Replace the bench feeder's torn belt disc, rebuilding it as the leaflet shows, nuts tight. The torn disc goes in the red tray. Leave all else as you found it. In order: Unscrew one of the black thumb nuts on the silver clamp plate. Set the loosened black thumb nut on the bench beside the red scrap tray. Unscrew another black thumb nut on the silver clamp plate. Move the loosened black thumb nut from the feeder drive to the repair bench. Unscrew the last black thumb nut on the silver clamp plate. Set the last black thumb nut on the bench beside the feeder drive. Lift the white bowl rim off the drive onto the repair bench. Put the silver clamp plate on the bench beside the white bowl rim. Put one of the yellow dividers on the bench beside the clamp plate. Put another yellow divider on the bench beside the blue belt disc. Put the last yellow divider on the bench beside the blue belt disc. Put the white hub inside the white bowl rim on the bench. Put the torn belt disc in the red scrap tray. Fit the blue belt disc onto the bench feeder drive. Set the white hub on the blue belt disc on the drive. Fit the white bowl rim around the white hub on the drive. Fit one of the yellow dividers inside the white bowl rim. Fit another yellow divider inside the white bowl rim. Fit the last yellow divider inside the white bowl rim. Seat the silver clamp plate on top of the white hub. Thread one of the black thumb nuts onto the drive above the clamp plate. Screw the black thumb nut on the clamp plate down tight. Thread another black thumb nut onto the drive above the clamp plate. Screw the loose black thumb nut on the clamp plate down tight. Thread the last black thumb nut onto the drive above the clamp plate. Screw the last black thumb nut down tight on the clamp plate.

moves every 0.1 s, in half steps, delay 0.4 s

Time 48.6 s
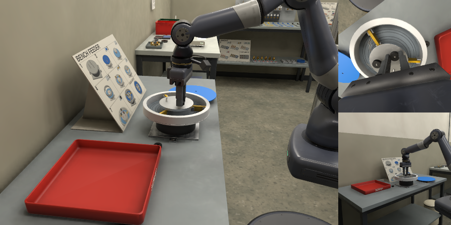C525 R513598464500600501461501408025e592508460

R502498500500620500500
R502498500500620500500
R502500500500620500500
R502500500500620500500
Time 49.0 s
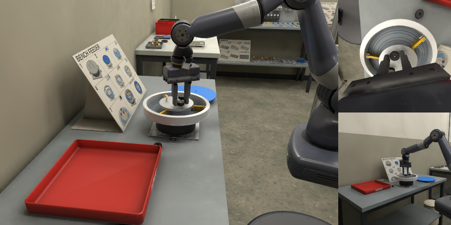C525 R513598464500600500407500463031e592508461

R502498500500620500500
R502498502500618498500
R504498502500618498500
R502498500500620500500
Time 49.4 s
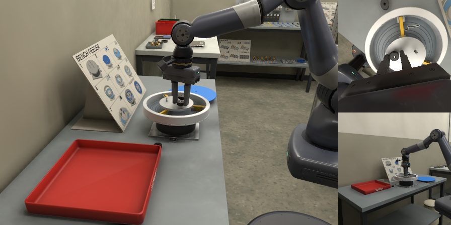C525 R513598464500600500419500559031e592508461

R502498500500620502500
R502498500500622500500
R502498502500620500500
R502500502500618500500
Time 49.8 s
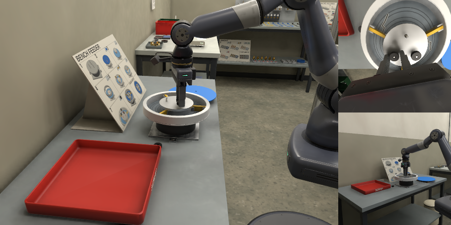C525 R513598464501600500495500600031e592508461

R502500500500620500500
R502498500500620500500
R502498500500620500500
R502498502500620500500
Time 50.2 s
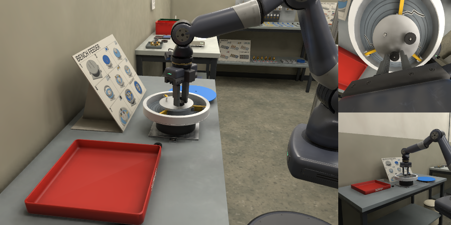C525 R513598464500600500575500566031e592508460

R502498502500620500500
R502498502502622500500
R504498500502620500500
R502500500500612500500
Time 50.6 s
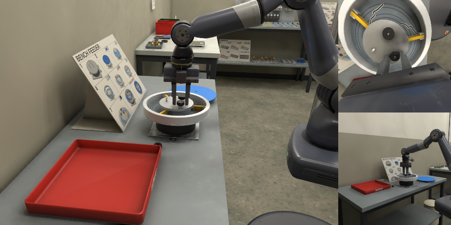C525 R513598464500600500598500482031e592508460

R502498500500570500500
hold
hold
R502500502500500502500
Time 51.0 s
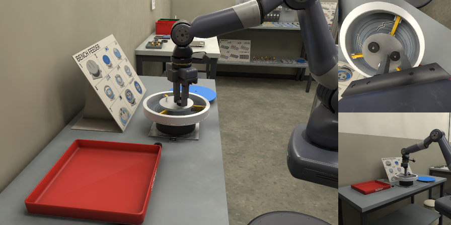C525 R513598464500600501547501412031e592508460

hold
hold
R502498500500450500469
R502498500500400500500
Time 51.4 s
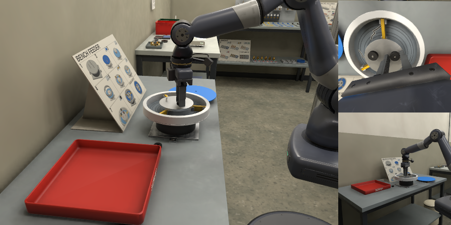C525 R513598464501600501518501402031e592508460

R502498500500382500500
R502498504500380500500
R502498504500380500500
R502498504500380500500
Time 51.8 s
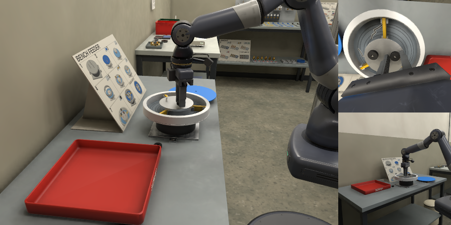C525 R513598464500600501532501405029e592508460

R502498504500380500500
R502498504500380500500
R502498504500380500500
R502498504500380500500
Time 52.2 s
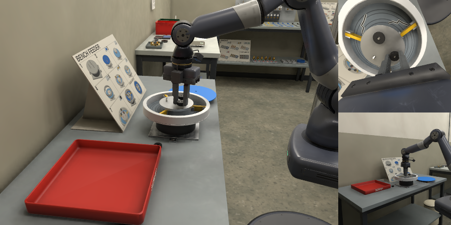C525 R513598464500600501594500465025e592508460

R502498504500380500500
R502498504500380500500
R502498504500380500500
R502498502500380500500
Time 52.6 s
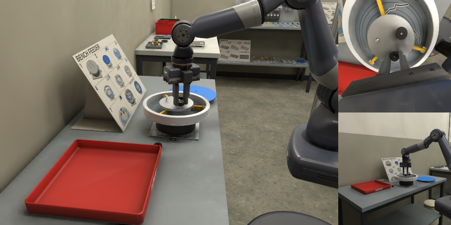C525 R513598464500600501591500542025e593508460

R502498502500380500500
R502498502500380500500
R502498502500380500500
R502498502500380500500
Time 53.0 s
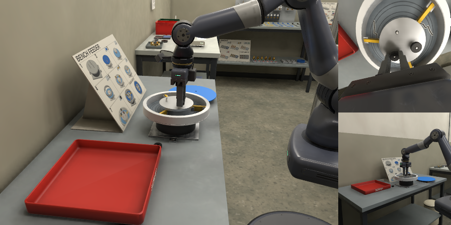C525 R513598464500600501514499599025e593508460

R502498502500380500500
R502498502500378500500
R502500502500380500500
R502500502500380500500
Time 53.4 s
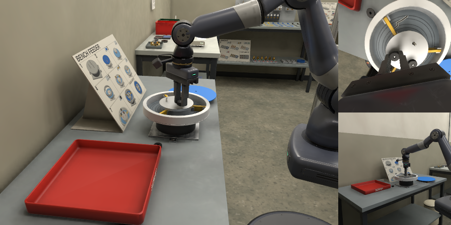C525 R513598464500600500431499572025e593508460

R502500502500380500500
R502500502500380500500
R502500502500380500500
R502500502500388500500
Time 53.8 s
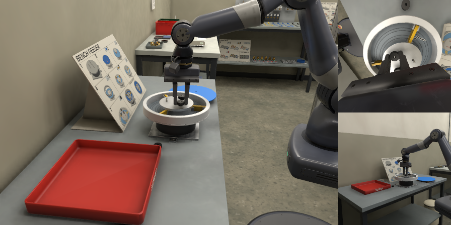C525 R513598464500600500400500491025e592508460

R502500502500430500500
R502500502500474500500
hold
hold
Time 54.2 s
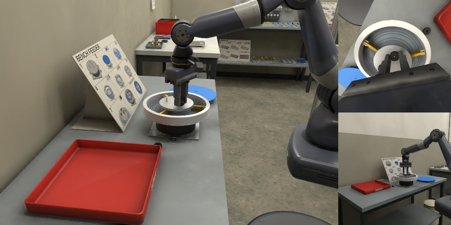C525 R513598464500600500445500417025e592508460

R504500502500550500515
R504500502500600500506
R502498502500618500500
R502498500500620500500
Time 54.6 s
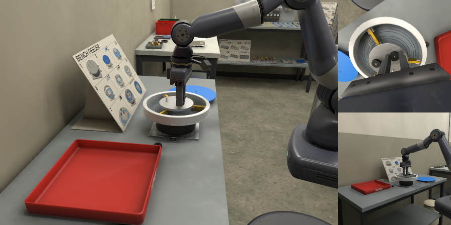C525 R513598464500600500473500404025e592508460

R502498500500620500500
R502498500500618500500
R502498500500620500500
R502498500500620500500
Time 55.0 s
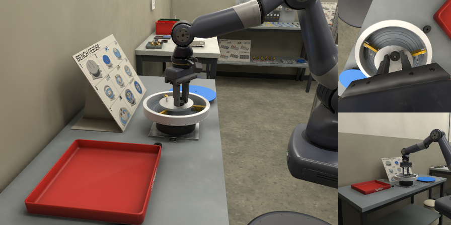C525 R513598464500600500425500434031e592508461

R502498502500620500500
R502498502500620500500
R502498502500620500500
R502498500500620500500
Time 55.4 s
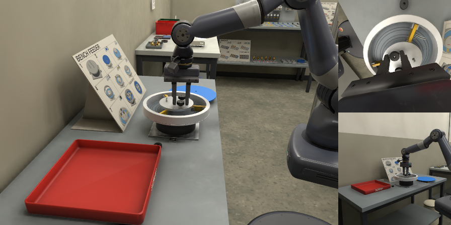C525 R513598464500600500400500506031e593508460

R502498500500620500500
R502500500500618500500
R502500500500620500500
R502498502500620500500
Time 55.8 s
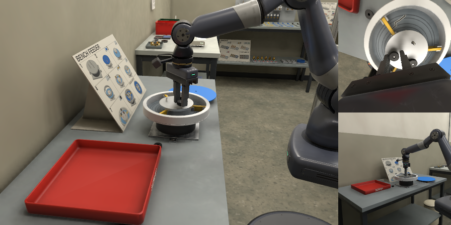C525 R513598464500600501453499588031e593508460

R502498502500620500500
R502498502500620500500
R502498500500620500500
R502498500500620502500
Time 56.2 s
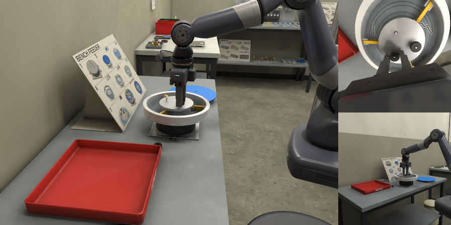C525 R513598464500600501528499596031e592508460

R502500500500620502500
R502498500500618500500
R502498502500620500500
R502498502500620500500
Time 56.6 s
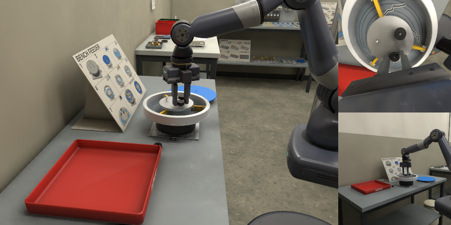C525 R513598464500600501596499527031e592508460

R504498502500622500500
R502500500500612500500
R502500500500570500500
hold
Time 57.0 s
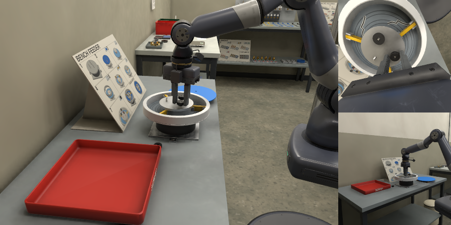C525 R513598464500600501581500442031e592508460

hold
hold
R502498502500450500469
R502498502500402500500
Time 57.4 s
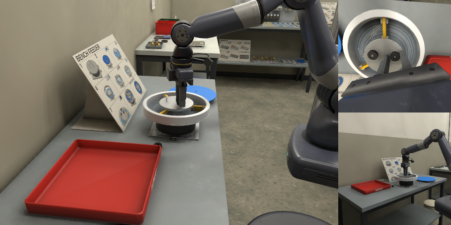C525 R513598464500600500520500402031e592508461

R502498500500382500500
R502498502500380502500
R502498502500380502500
R502498502500380500500
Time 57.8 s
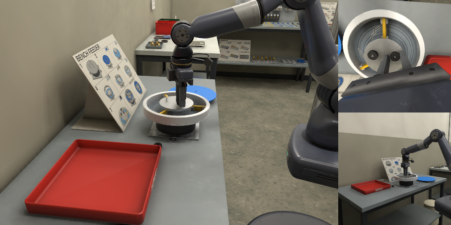C525 R513598464500600500532500405031e592508461

R502498502500378500500
R502498502500380500500
R502498502500380500500
R502498502498382500500
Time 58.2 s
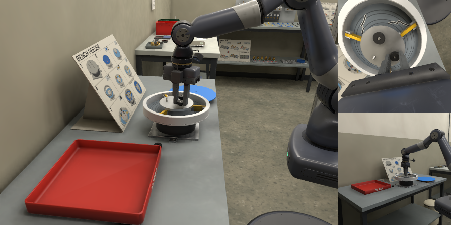C525 R513598464500600501594500465025e592508460

R502498502498382500500
R502498502500380500500
R502498502500378500500
R502498502498380500500
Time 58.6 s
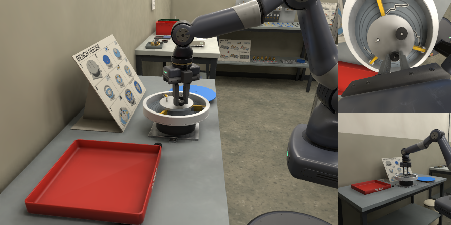C525 R513598464500600501585499552025e592508460

R502498502498380500500
R502498502498380500500
R502500502498378500500
R502500502498380500500
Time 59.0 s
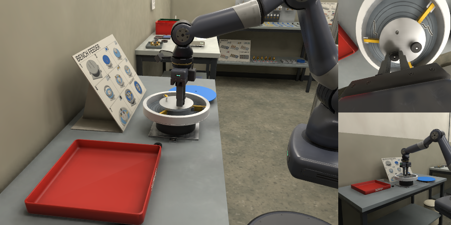C525 R513598464500600501513499599025e592508460

R502500502498380500500
R502500502498380500500
R502500502500380500500
R502500502500380500500
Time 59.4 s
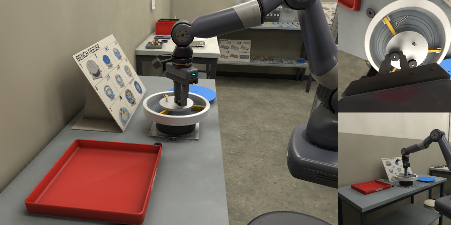C525 R513598464500600501431499572025e592508460

R502500502500380500500
R502500502500380500500
R502500502500380500500
R502500502500388500500
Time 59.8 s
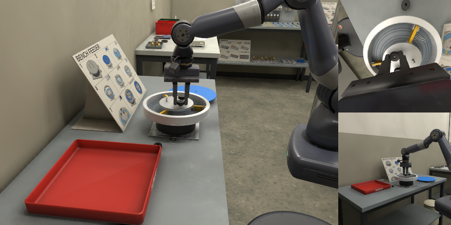C525 R513598464500600501400500491025e592508460

R502500502500430500500
R502500502500474500500
hold
hold
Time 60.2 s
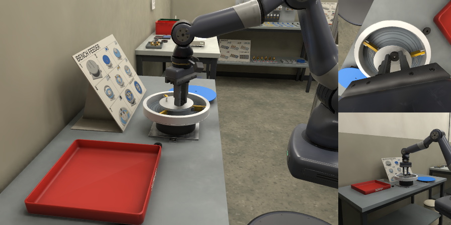C525 R513598464500600501436500423025e593508460

R502500502500550498514
R502500502500600498506
R502500502500618500500
R502498502502620500500
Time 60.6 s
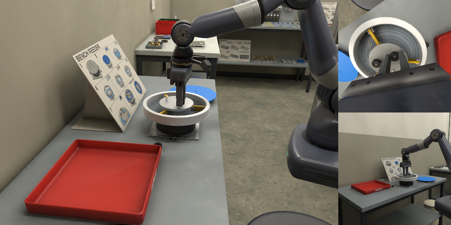C525 R513598464500600500473500404025e593508460

R502498500502622500500
R502498500500620500500
R502498500500620500500
R502498502500620500500
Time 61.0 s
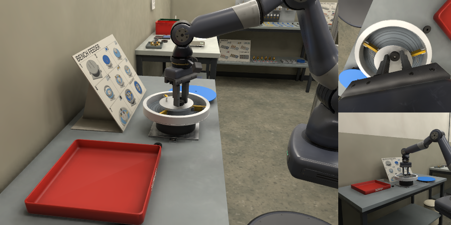C525 R513598464500600500425501434031e592508461

R502498500500620500500
R502498500500618500500
R502498500500618500500
R502500502500620500500
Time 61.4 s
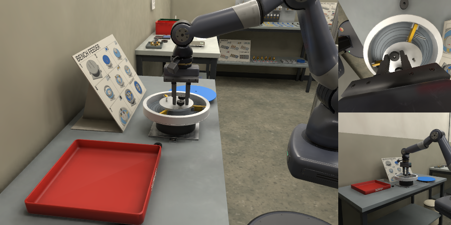C525 R513598464501600500402500518031e592508461

R502500502500622500500
R502498500500620500500
R504498500500620500500
R504498500500618500500
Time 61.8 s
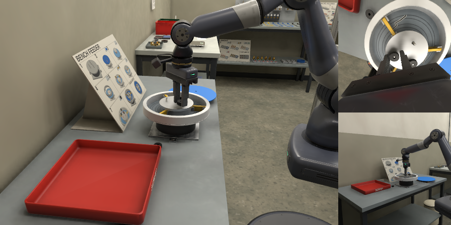C525 R513598464500600500452500588031e592508461

R502498502500618500500
R502498502500620500500
R502498502500622500500
R502498500500620500500
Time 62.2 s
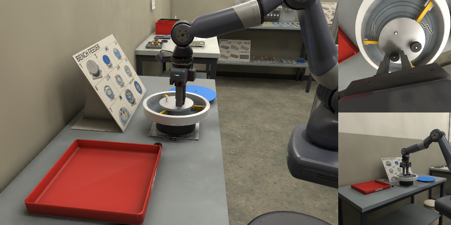C525 R513598464500600500539500592031e592508460

R502498500500618500500
R502500500500610500500
R502500502500572500500
hold
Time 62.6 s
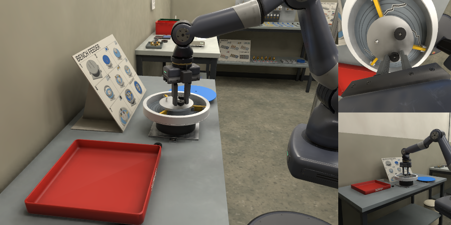C525 R513598464500600500596500527031e593508461

hold
R502498500
hold
hold
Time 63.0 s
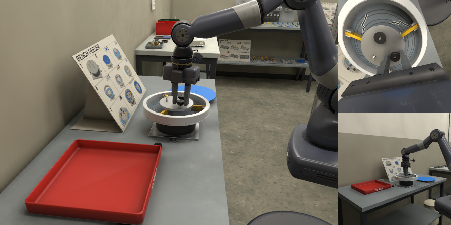C525 R513598464500600500590500457031e592508460

hold
R502498500
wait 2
R504498500
hold
R502498500500474500469
R502498500500426500500
R502498502500392500500
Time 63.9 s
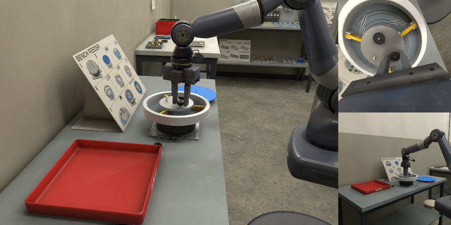C525 R513598464500600500589500453031e592508460

R502498502500382500500
R502500502500382500500
R502500500500380500500
R502498500500380500500
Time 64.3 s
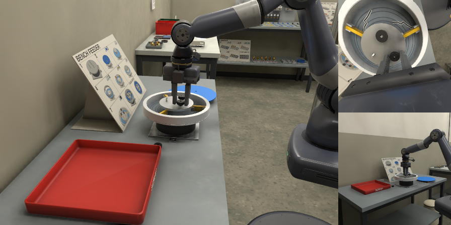C525 R513598464500600501597500477031e592508460

R504498500498380500500
R504498500498382500500
R504498500500380500500
R504498500500380500500
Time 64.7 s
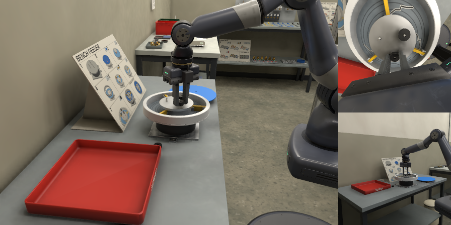C525 R513598464500600501579499561025e592508460

R504498502500378500500
R504498502500380500500
R504498502500382500500
R504498502500380500500
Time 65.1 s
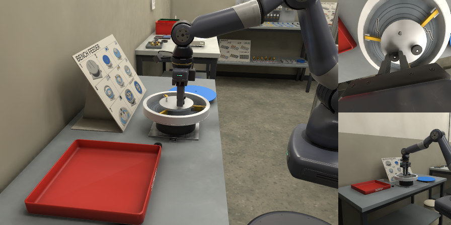C525 R513598464500600501502499600024e592508460

R504498502500378500500
R504498502500380500500
R502498502500380500500
R502498502500378500500
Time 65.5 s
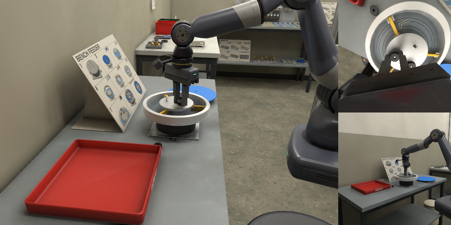C525 R513598464500600500424500564024e592508460

R502500502500380500500
R502500502500380500500
R502498502500380500500
R502496502500406500500
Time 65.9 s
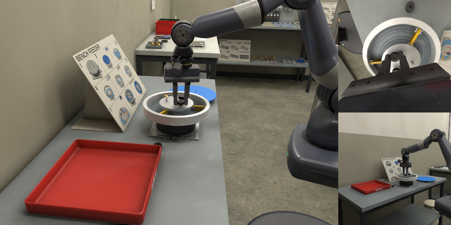C525 R513598464500600501402500480024e592508460

R502492502500454500500
R502492502
R502494500
hold
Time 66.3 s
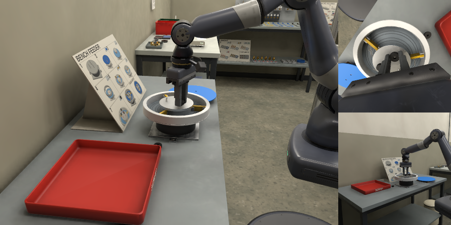C525 R513598464500600501455501411024e592508460

hold
hold
R502494502500514500500
R502490502500532500500
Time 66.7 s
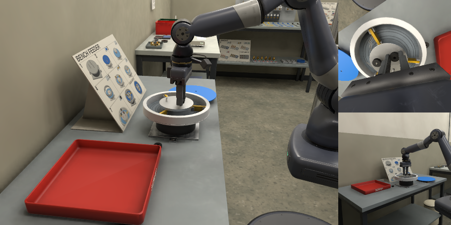C525 R513597464500600501474501404024e593508460

R502484502500556500500
R502480498500576500500
R502472490500580500500
R503470474500576500500
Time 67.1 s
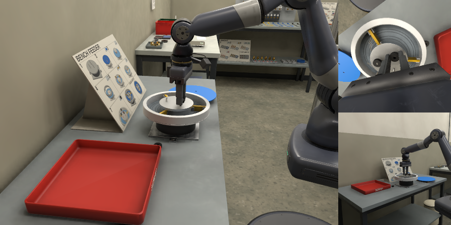C525 R513597464501600501467501406024e593508460

R505484444500572500500
R504508416500566500500
R505526398500562500500
R503538390500560500500
